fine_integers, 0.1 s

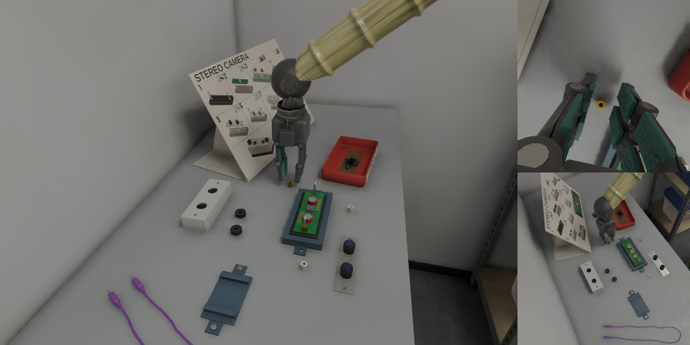R 879 -239 38, 0 0 -100, -99 -17 0, 28. Camera 609 433 498, 40 -74 -54, -89 -45 -5
87918,-23877,3837,23986,-20239,-21,2757

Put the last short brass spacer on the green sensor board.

87939,-23906,2298,23997,-20244,-8,2754
